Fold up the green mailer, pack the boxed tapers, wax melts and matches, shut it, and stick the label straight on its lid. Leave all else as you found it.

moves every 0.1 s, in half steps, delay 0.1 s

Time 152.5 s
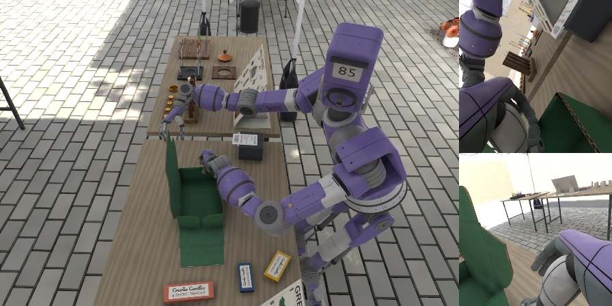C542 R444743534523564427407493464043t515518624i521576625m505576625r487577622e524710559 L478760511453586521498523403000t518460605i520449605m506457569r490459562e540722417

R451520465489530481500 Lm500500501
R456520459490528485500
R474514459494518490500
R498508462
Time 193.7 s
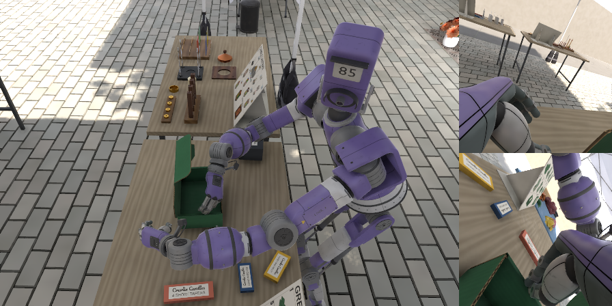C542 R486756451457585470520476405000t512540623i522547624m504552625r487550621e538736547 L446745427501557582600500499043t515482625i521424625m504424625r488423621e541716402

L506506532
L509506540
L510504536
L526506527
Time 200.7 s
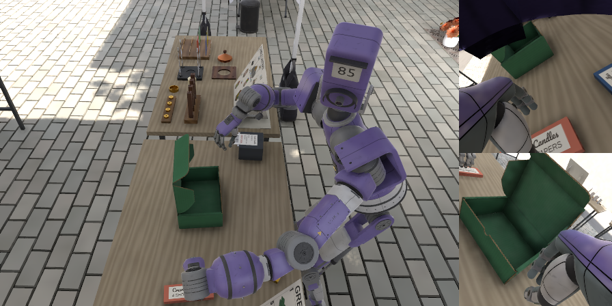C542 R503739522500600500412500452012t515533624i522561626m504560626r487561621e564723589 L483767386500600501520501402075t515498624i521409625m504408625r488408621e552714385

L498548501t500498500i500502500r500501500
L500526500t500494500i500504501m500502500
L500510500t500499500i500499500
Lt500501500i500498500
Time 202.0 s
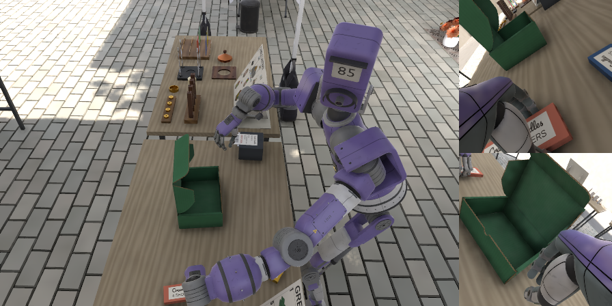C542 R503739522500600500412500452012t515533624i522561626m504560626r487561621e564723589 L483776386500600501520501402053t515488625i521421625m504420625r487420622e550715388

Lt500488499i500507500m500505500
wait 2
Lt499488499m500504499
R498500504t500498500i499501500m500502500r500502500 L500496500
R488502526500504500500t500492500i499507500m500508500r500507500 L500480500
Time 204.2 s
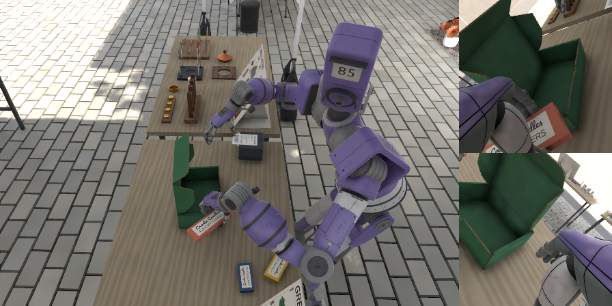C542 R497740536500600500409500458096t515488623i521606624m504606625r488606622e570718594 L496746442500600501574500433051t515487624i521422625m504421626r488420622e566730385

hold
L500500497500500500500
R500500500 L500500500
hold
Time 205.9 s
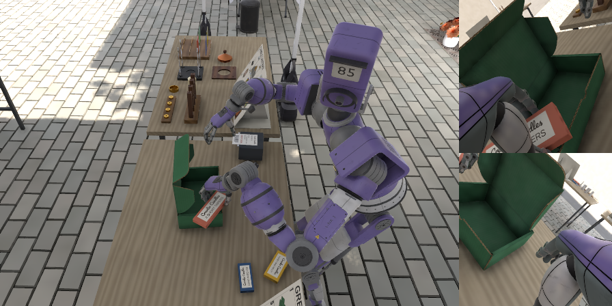C542 R497740536500600500409500458096t515488623i521606624m504606625r488606622e570718594 L495742460500600501591500459051t515487624i521422625m504421626r488420622e556733399

L486502560498468501500
L483504560500468500500
L482510555500470500500e472498556
L479516552500472500500e469484540
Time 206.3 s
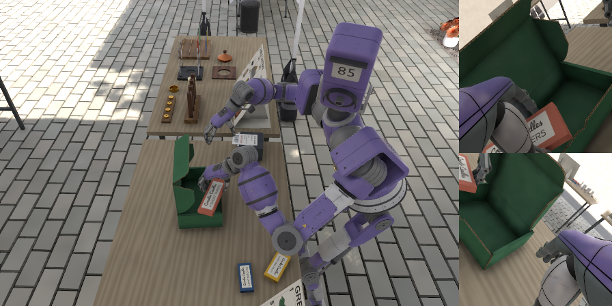C542 R497740536500600500409500458096t515488623i521606624m504606625r488606622e570718594 L492743471500600501598500479051t515487624i521422625m504421626r488420622e550734413

L477524547500476500500e470474526
L474532544500478500500e474480531
L470538539500480500500
L468544536500482500500
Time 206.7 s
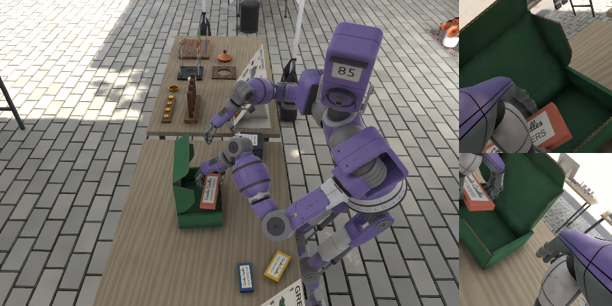C542 R497740536500600500409500458096t515488623i521606624m504606625r488606622e570718594 L487749481501600500600499497051t515487624i521422625m504421626r488420622e545730420

L467552532500486503500
L466560527500490503500
L462570520500492500500
L463572516
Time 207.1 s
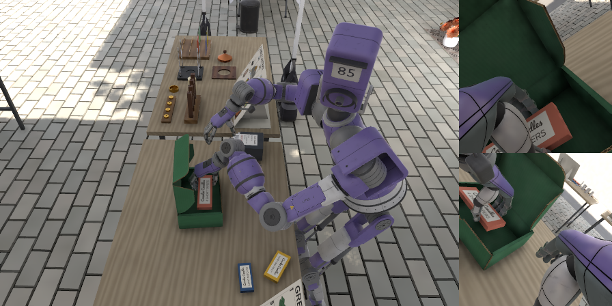C542 R497740536500600500409500458096t515488623i521606624m504606625r488606622e570718594 L480760488500600500600500507051t515487624i521422625m504421626r488420622e545732429

L477564510
L493544504501500502500e505506503
L499530498
L500520497t500491499i499505499m501503499
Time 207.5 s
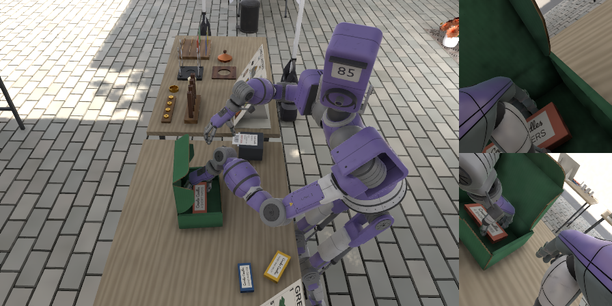C542 R497740536500600500409500457096t515488623i521606624m504606625r488606622e570718594 L475773490500600501600500509051t515487624i521422625m504421626r488420622e546733431

Lt500497500i500502500m500501500r500501500
Lt500501500i500499500m500499500r500499500
L500500500t500501500i500498500m500498500r500498500
Lt500501500i500498500m500498500r500497500
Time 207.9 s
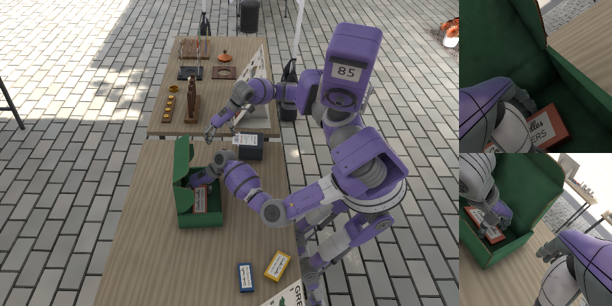C542 R497740536500600500409500458096t515488623i521606624m504606625r488606622e570718594 L475774489500600501600500509054t515489625i521421625m504420626r488419622e546734431

Lt500502500i500498500m500497500r500497500
Lt500505500i500494500m500494500r500495500
Lt500507500i500491500m500492500r500492500
Lt500505500r500494500
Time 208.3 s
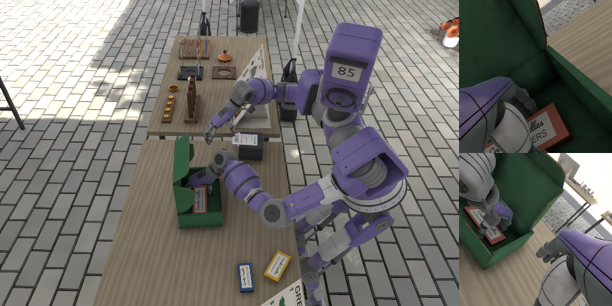C542 R497740536500600500409500458096t515488623i521606624m504606625r488606622e570718594 L475775489500600501600500509062t515493625i521415625m504414626r488414622e546734431

hold
hold
hold
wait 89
L500474500
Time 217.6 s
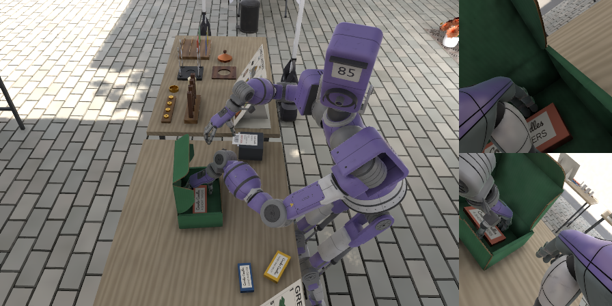C542 R497740536500600500409500458096t515488623i521606624m504606625r488606622e570718594 L475774489500600501600500509071t515496625i521410625m504410626r487410622e546734431

L502448496500502500500t500502500i500498500m500497500r500497500
L512434474500510500500
L522434449500520500500t500502500i500498500m500498500
L529436435500526500500
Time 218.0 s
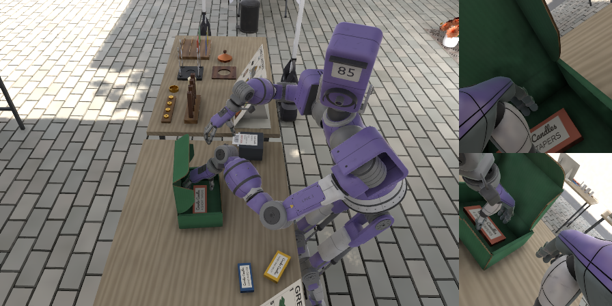C542 R497740536500600500409500457096t515488623i521606624m504606625r488606622e570718594 L478762484500600501600500501075t515498625i521408625m504408626r487407622e545732424

L536446432500526500500e513488414
L542456429499526498500e520488411
L546464428499526498500e527490413
L549472425499526498500e539492413
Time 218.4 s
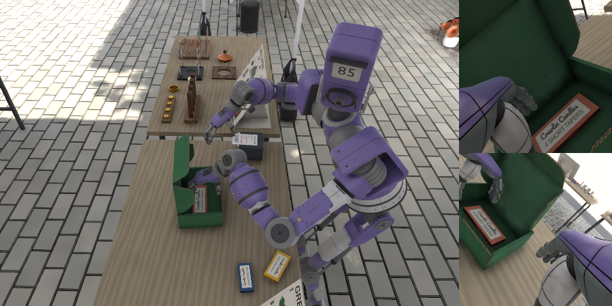C542 R497740536500600500409500457096t515488623i521606624m504606625r488606622e570719594 L487751467499600500598501479076t515499625i521408625m504408626r487407622e550730405

L552478426502524499500e547490414
L557486426502522499500
L563494424499522498500
L566498424499522498500
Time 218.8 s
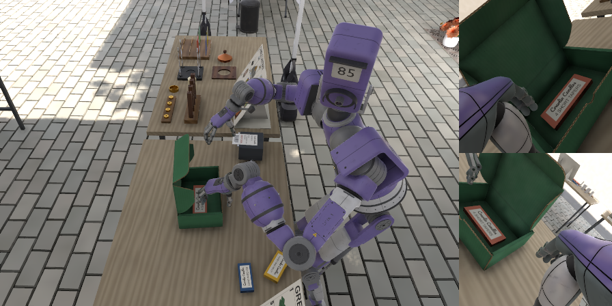C542 R497740536500600500409500457096t515488623i521606624m504606625r488606622e570719594 L500748451499600500593501463076t515499625i521408625m504408626r487407622e562727386

L566504427500522497500
L569510427502520499500
L570514428500518500500
L574520430499516498500
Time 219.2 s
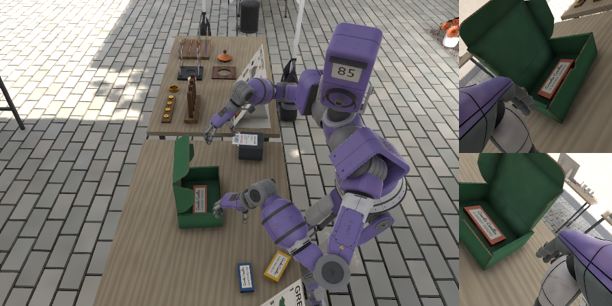C542 R497740536500600500409500457096t515488623i521606624m504606625r488606622e570719594 L515750435499600500587501450076t515499625i521408625m504407626r487407622e582721369

L577522433500516497500
L578524434502514499500
L579526436500514500500
L581530440500512500500
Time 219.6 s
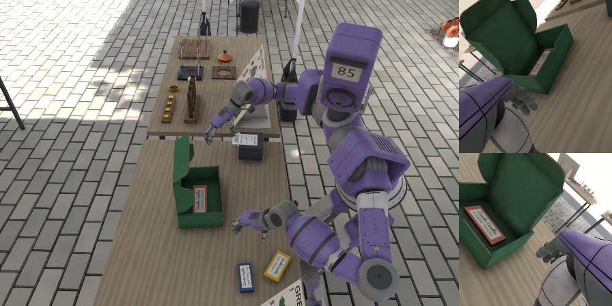C542 R497740536500600500409500457096t515488623i521606624m504606625r488606622e570719594 L530755422500600500581501442076t515499625i521408625m504407626r487407622e604701357

L580530446502510499500
L583532449500508497500
L577530457499506498500
L547518475
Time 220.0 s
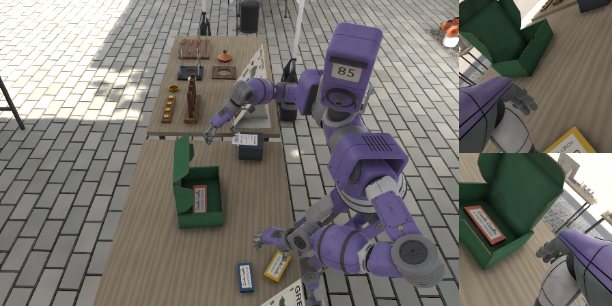C542 R497740536500600500409500458096t515488623i521606624m504606625r488606622e570718594 L547762411500600500577500437076t515499625i521408625m504407626r487407622e612673355

L518506490
L502500499
hold
hold
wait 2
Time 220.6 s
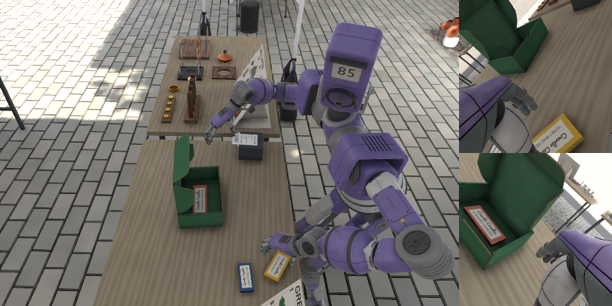C542 R497740536500600500409500458096t515488623i521606624m504606625r488606622e570718594 L549762410500600500577500437076t515499625i521408625m504407626r487407622e613670356

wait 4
L500532500t500497500i500503500m500503500r500503500
L500560500i500501500m500501500r500504500
L502564499t500493500i500504500m500502499
L502548499t500501500i499500500m500500499
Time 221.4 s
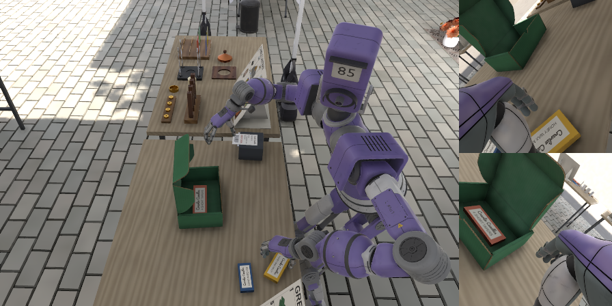C542 R497740536500600500409500458096t515488623i521606624m504606625r488606622e570718594 L549771410500600500577500436072t515496625i521409625m504409626r487410622e612680355

L500526500t500496500i500503500m500502500
Lt500501500i500501500
hold
Lt500499500i500502500m500503500r500502500
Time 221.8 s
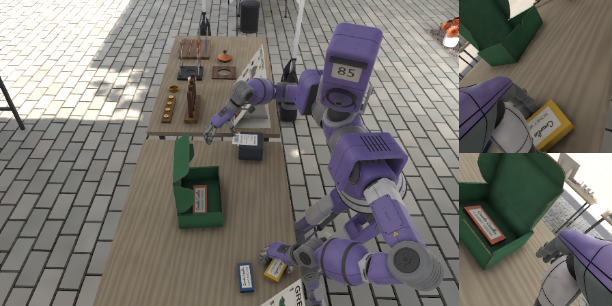C542 R497740536500600500409500458096t515488623i521606624m504606625r488606622e570718594 L549776410500600500577500437067t515494625i521412625m504412625r487411622e612683355

Lt500492500i500508500m500508500r500508500
Lt500489500i500512500m500512500r500511500
Lt500489500i500512500m500512500r500512500
Lt500491500i500505500m500505500r500505500
Lt500501500i500501500m499500500r500506500
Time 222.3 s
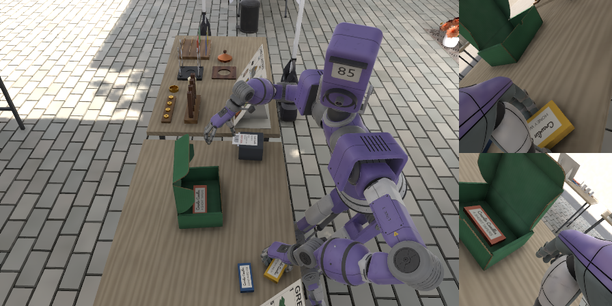C542 R497740536500600500409500458096t515488623i521606624m504606625r488606622e570718594 L549776410500600500577500437049t515486625i521422626m504423625r488423622e612683355

Lt501497499i500503499m500500499
Lt501492499i500506499m500503499
Lt501488498i500507499
hold
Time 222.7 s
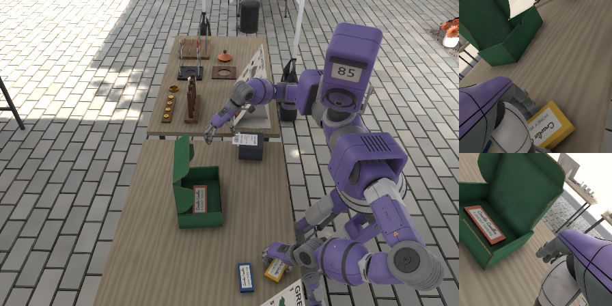C542 R497740536500600500409500458096t515488623i521606624m504606625r488606622e570718594 L549776410500600500577500437048t515487624i521422625m504424625r487426622e612683355

Lt500487499i500508500m500504500r500502499
Lt500488499i500508499
hold
Lr500501500
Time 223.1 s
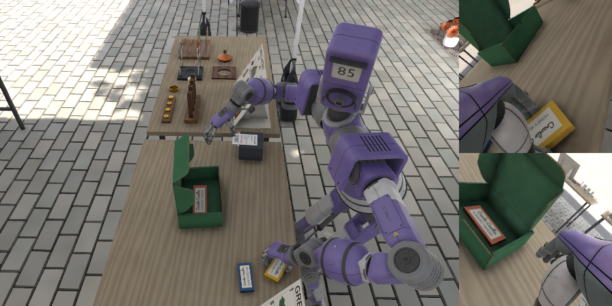C542 R497740536500600500409500458096t515488623i521606624m504606625r488606622e570718594 L549776410500600500577500437047t515486624i521423625m504425625r487427622e612683355

hold
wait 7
L500480500
L494462502
L462456514
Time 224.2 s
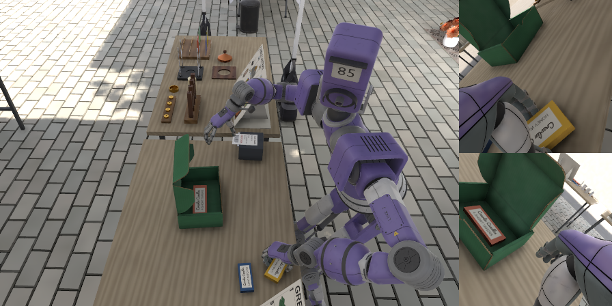C542 R497740536500600500409500458096t515488623i521606624m504606625r488606622e570718594 L549773410500600500577500437047t515486624i521423625m504425625r487426622e612679355

L431458531
L419460541
L420458548501498502500e458602513
L422458557501494502500e439602521
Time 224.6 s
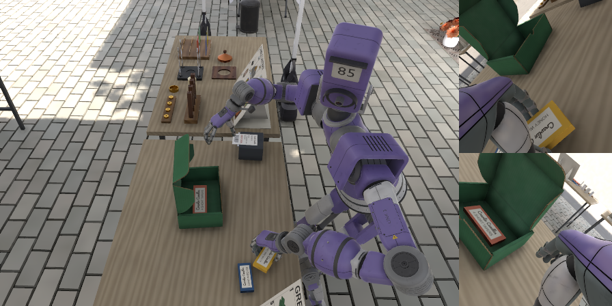C542 R497740536500600500409500458096t515488623i521606624m504606625r488606622e570718594 L535764417501600500577500437047t515486624i521423625m504425625r487426622e607697356

L422460563498490501500e421602531
L426464567500486500500
L427464572500482500500
L430470575500480500500
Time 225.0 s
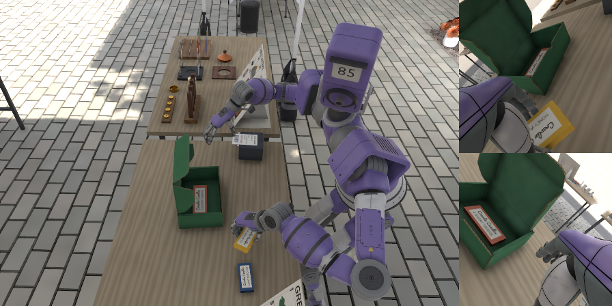C542 R497740536500600500409500458096t515488623i521606624m504606625r488606622e570718594 L519755431501600501582500443047t515486624i521423625m504425625r487426622e588718365

L431472579498476501500t499488499m500503499
L434480579498474501500
L435486581501474502500
L438492581501472502500
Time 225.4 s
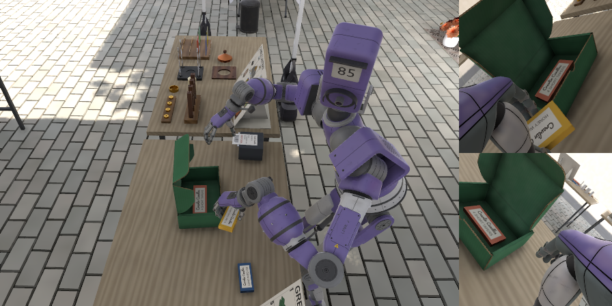C542 R497740536500600500409500458096t515488623i521606624m504606625r488606622e570718594 L502750450501600501592500461047t514487625i521423625m504425625r487426622e566728383

L438500581498470501500
L439510577498470501500
L441520575501470502500
L443532571501468502500
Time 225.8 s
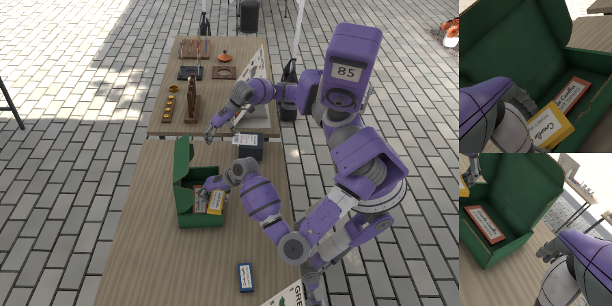C542 R497740536500600500409500458096t515488623i521606624m504606625r488606622e570718594 L491751465501600501598500481047t514487625i521423625m504425625r487426622e552731404

L443542566498468501500e466502586
L445556559498470501500t501487498i499506499
L450566552501474502500
L471560531501484502500
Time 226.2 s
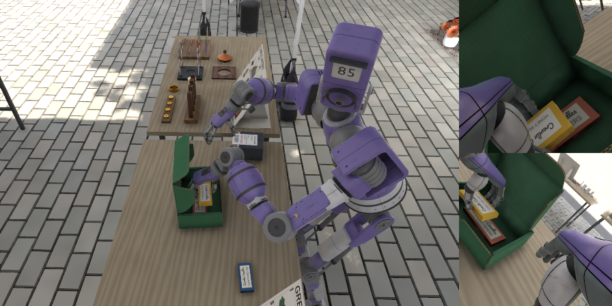C542 R497740536500600500409500458096t515488623i521606624m504606625r488606622e570718594 L479761479501600500600499504047t514486624i521423625m504425625r487426622e546732423

L491546508
L499534498
L502524499500500500500t500491499i500505499
Lt500497500i500502500m500501500r500501500
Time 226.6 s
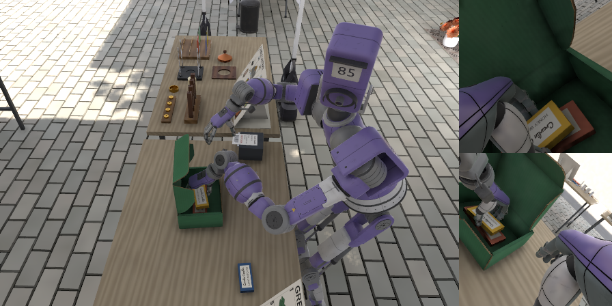C542 R497740536500600500409500457096t515488623i521606624m504606625r488606622e570718594 L476770482500600500600500509047t515486624i521423625m504424625r487426622e547734425

L500504500t500501500i500499500m500499500r500499500
Lt500501500m500498500r500498500
Lt500501500i500498500m500498500r500497500
Lt500502500i500497500m500497500r500497500
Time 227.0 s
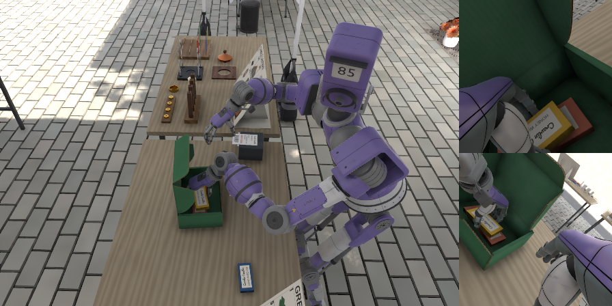C542 R497740536500600500409500458096t515488623i521606624m504606625r488606622e570718594 L476771482500600500600500509051t515488624i521421625m504423625r487425622e548734425

Lt500505500i500494500m500493500r500493500
Lt500507500i500492500m500490500r500487500
Lt500505500
Lr500494500
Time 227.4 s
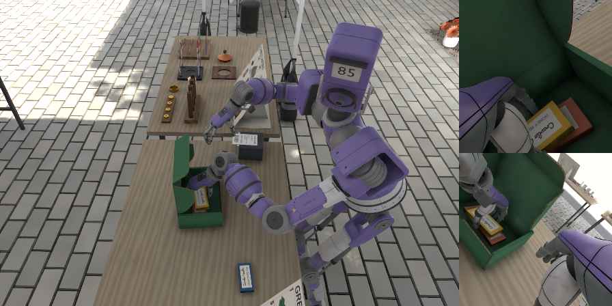C542 R497740536500600500409500458096t515488623i521606624m504606625r488606622e570718594 L476771482500600500600500509064t515494624i521414625m504414625r487414622e548734425

hold
hold
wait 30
L500474500
L503448495t500499500r500501500
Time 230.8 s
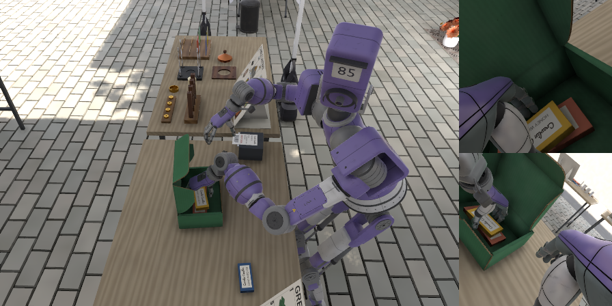C542 R497740536500600500409500458096t515488623i521606624m504606625r488606622e570718594 L476767482500600500600500509068t515495624i521412625m504412625r487411622e547734425

L519436476e492486470
L539436453e504492446
L550446438e514498437
L551458434
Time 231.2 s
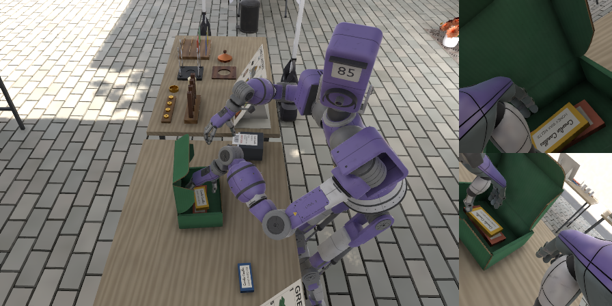C542 R497740536500600500409500457096t515488623i521606624m504606625r488606622e570718594 L483755473499600501600500509067t515494624i521412625m504412625r487412622e548732416

L553472427
L553484424
L555496420
L555504417
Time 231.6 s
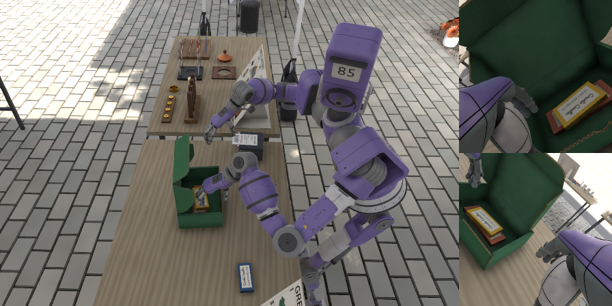C542 R497740536500600500409500457096t515488623i521606624m504606625r488606622e570718594 L494751457500600501600500509067t515494624i521412625m504412625r487412622e556734400

L554510413e568496417
L551516410e577488415
L550520408e586484417
L550524408e592476420
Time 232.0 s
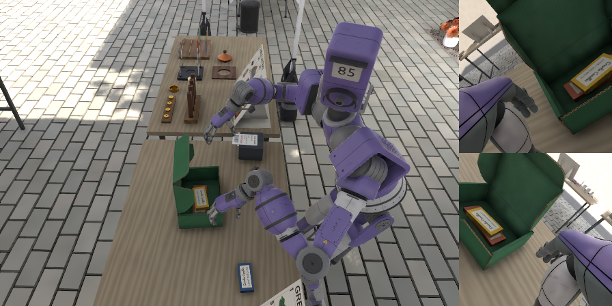C542 R497740536500600500409500457096t515488623i521606624m504606625r488606622e570718594 L506754438500600501600500509067t515494624i521412625m504412625r487412622e573732382

L549526407e596462421
L543526407
L539524405
L535522406
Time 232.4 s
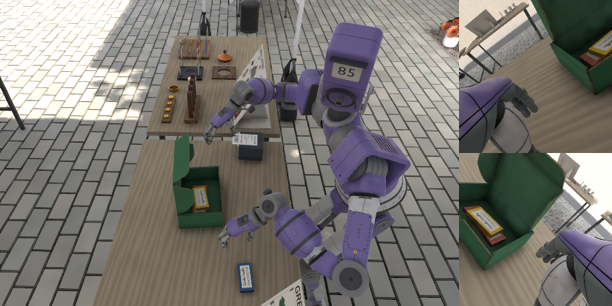C542 R497740536500600500409500457096t515488623i521606624m504606625r488606622e570718594 L515760417500600500600500509067t515494624i521412625m504412625r487412622e593721366

L532518406
L526514414
L515508447
L505502482500500500500
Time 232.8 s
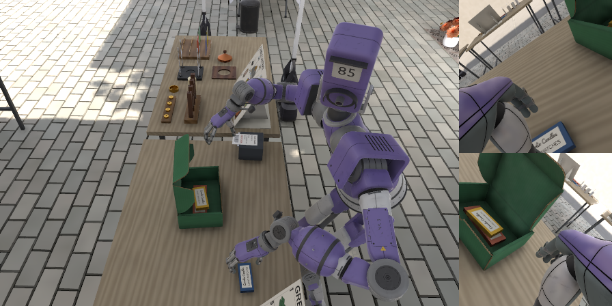C542 R497740536500600500409500457096t515488623i521606624m504606625r488606622e570718594 L520763400500600500600500509067t515494624i521412625m504412625r487412622e606705358

hold
L500500500
hold
hold
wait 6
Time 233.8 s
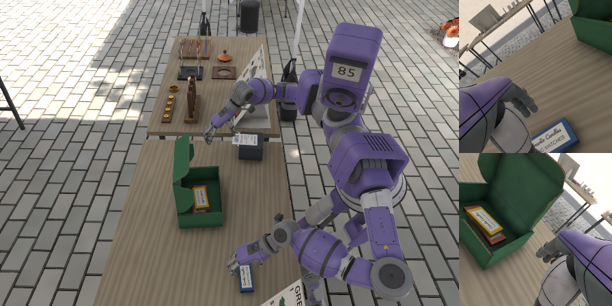C542 R497740536500600500409500458096t515488623i521606624m504606625r488606622e570718594 L520763400500600500600500508067t515494624i521412625m504412625r487412622e606704358

L499532498t500499500i500501500m500501500
L499560498500502500500r500504500
L500564500t501494500i500504500m500502500
L500550500t500498500i500503500m500502500r500501500
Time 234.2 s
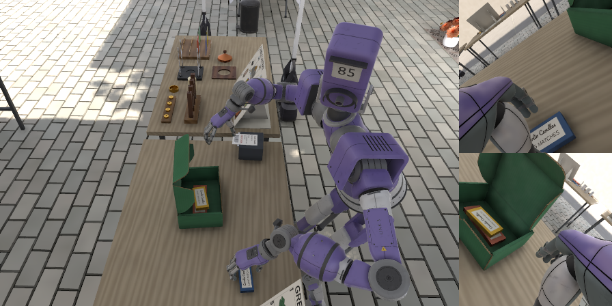C542 R497740536500600500409500458096t515488623i521606624m504606625r488606622e570718594 L520772400500600501600500508064t515492624i521414625m504413625r487415622e606710360

L500528500t500498500r500501500
Lt500494500i500504500m500503500
Lt500499500i500501500m500501500
Lt500499500i500502500m500502500r500502500
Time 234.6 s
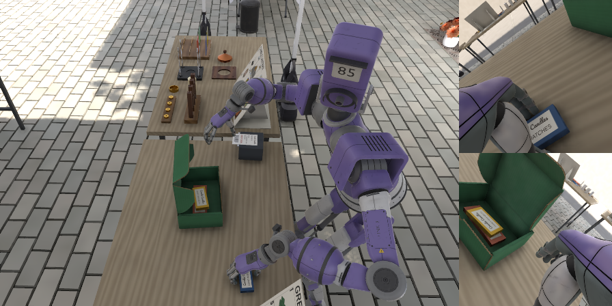C542 R497740536500600500409500458096t515488623i521606624m504606625r488606622e570718594 L520776400500600500600500508056t515488624i521418625m504416625r487415622e607712361

Lt500495500i500507500m500507500r500508500
Lt500489500i500512500m500512500r500512500
Lt500489500i500512500m500512500r500512499
Lt500495500i500505500m500505500r500506499
